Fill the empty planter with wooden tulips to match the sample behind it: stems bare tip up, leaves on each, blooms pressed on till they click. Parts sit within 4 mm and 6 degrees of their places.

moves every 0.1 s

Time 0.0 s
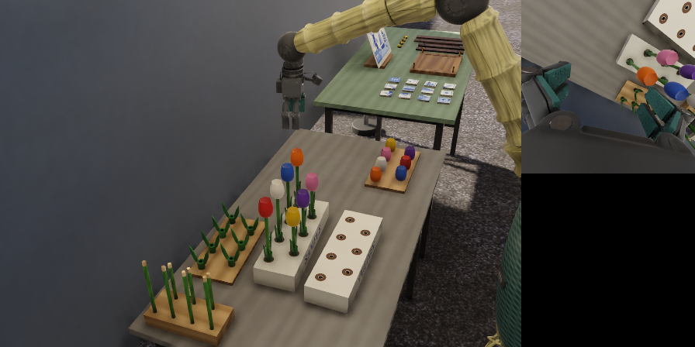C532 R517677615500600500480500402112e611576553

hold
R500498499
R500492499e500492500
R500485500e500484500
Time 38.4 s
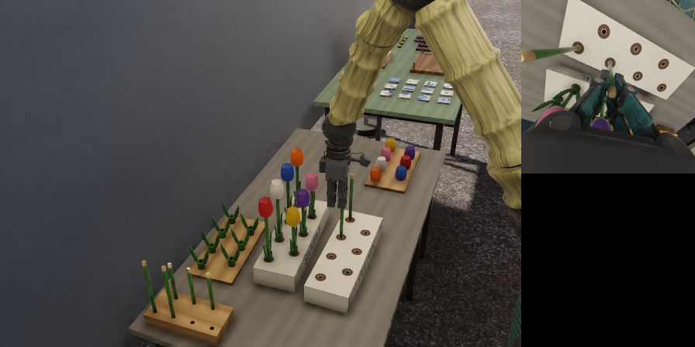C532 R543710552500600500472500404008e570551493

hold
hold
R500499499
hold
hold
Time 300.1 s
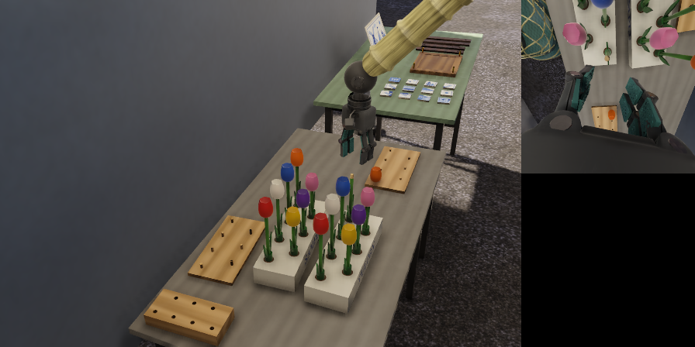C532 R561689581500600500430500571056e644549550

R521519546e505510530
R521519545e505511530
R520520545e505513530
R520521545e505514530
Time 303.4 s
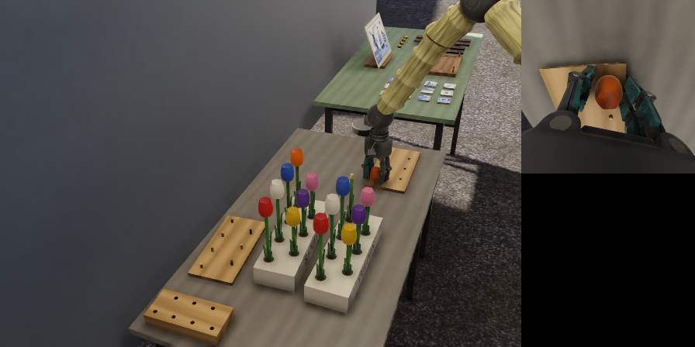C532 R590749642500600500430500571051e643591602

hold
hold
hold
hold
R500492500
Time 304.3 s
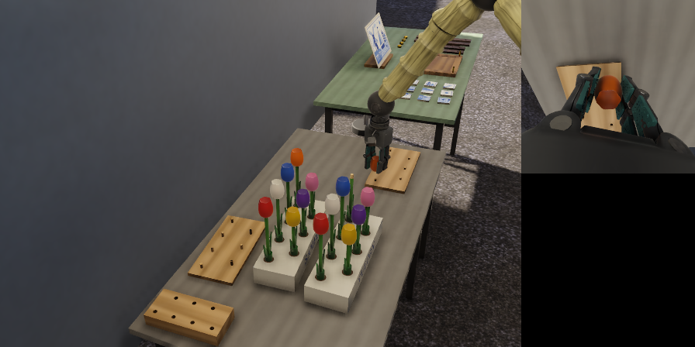C532 R588734639500600500430500571036e646582597

R489453474e508467476
R486458467e503469471
R484462462e500472469
R482465459e498474468
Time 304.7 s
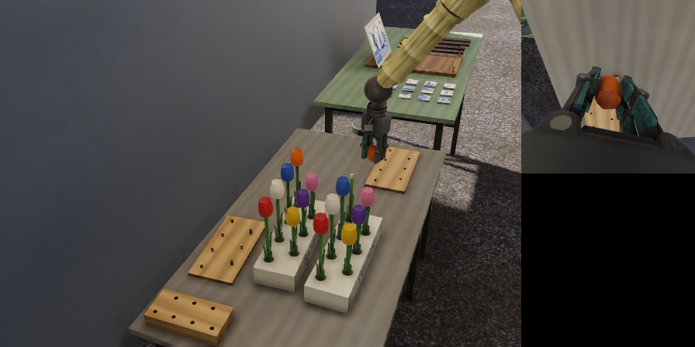C532 R582716625500600501430500571036e648568585

R481467457e497476468
R481469457e497478468
R481470457e499480469
R481470456
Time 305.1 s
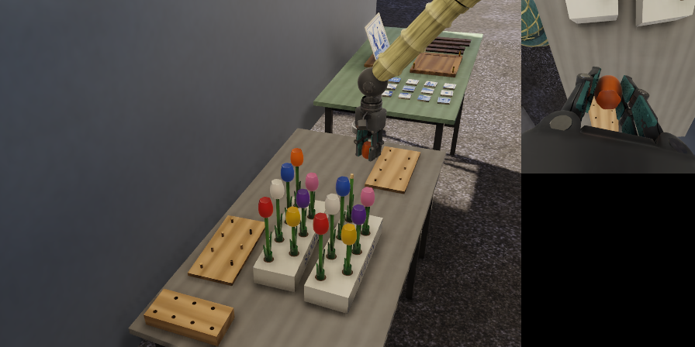C532 R574703606500600501430500571036e647558570

R481470456
R481471456
R481474456e500486472
R483478460
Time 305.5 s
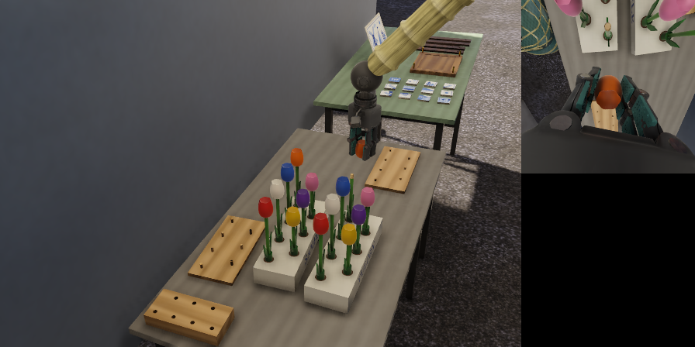C532 R565691587500600501430500571036e646550556

R485483465
R487489471
R490496477
R493504484
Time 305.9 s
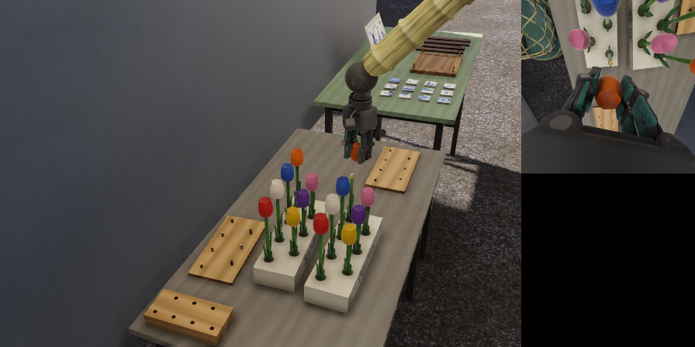C532 R560687575500600500430500571036e644548546

R495511490e492504501
R498513495
R500511499
R500506499
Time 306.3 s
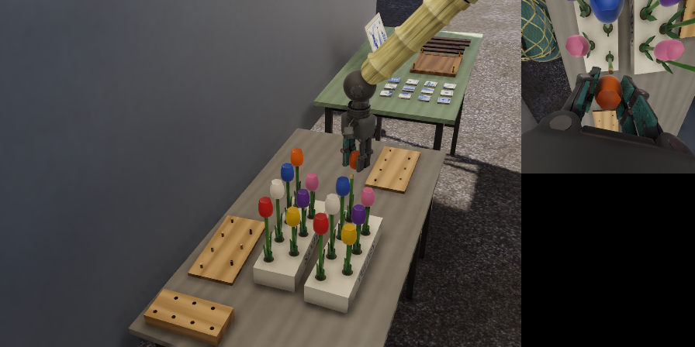C532 R559692573500600500430500571036e641549547

hold
R500500500
hold
hold
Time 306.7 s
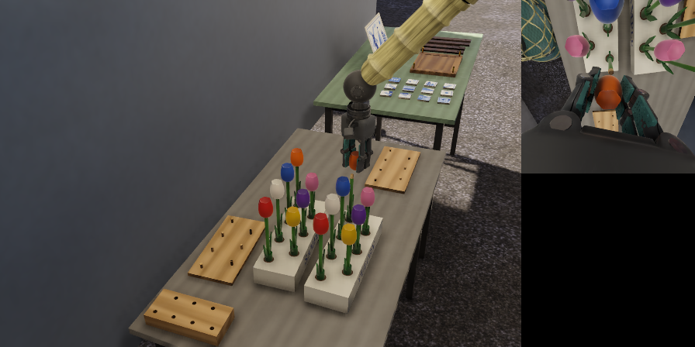C532 R559692573500600500430500571036e640550547

hold
hold
R499500498
R497501497
R496501496
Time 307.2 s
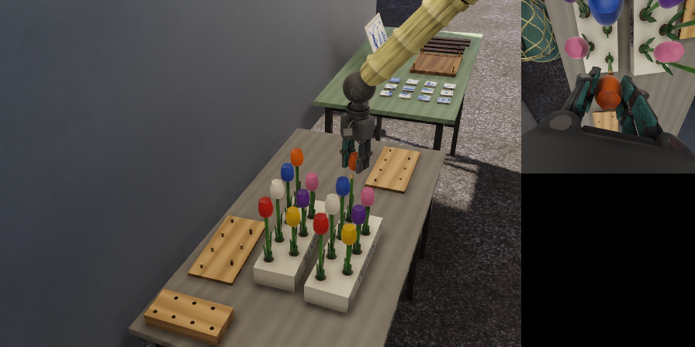C532 R558693573500600500430500571036e640550547

R496501496
R496501496
R497502496
R498503497
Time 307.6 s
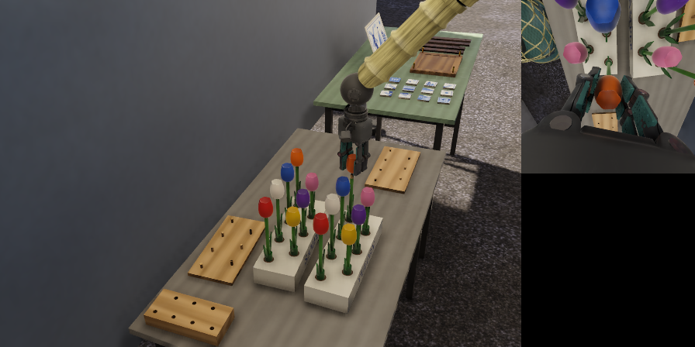C532 R557694571500600500430500571036e638551546

R498504498
R499504498
R500505499
R500506500
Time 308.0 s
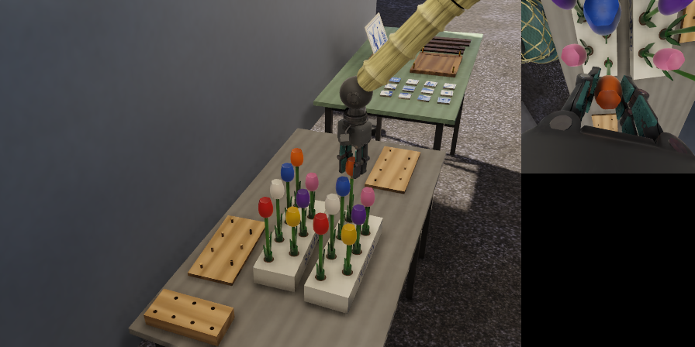C532 R557696571500600500430500571036e637551545

R500506500
R500505500
hold
hold
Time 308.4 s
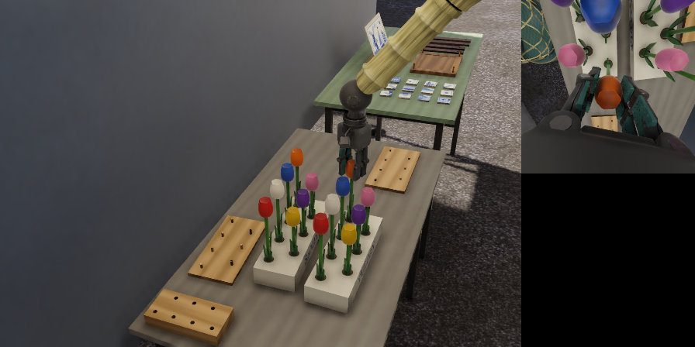C532 R556697571500600500430500571036e635552546

hold
R500503499
R500507499
R500509500
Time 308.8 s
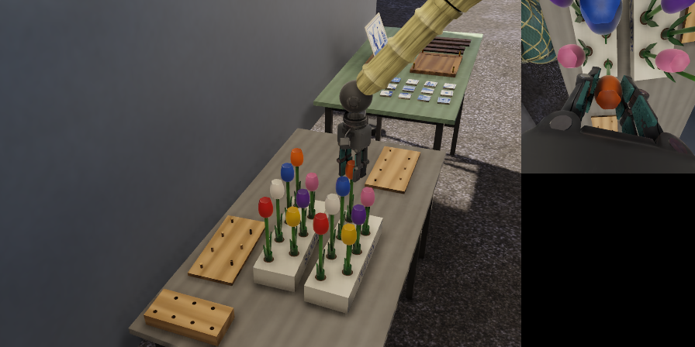C532 R556698571500600500430500571036e635553546

R500511500
R500511500
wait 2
R501505500
R501501500500500499520
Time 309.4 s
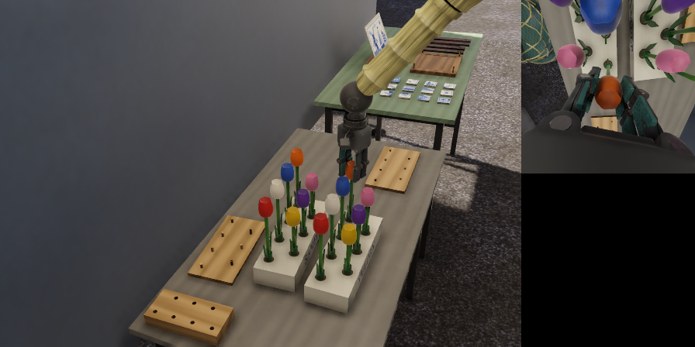C532 R556698571500600500430500571036e635553546

hold
R500500500500500500500
hold
R500498500
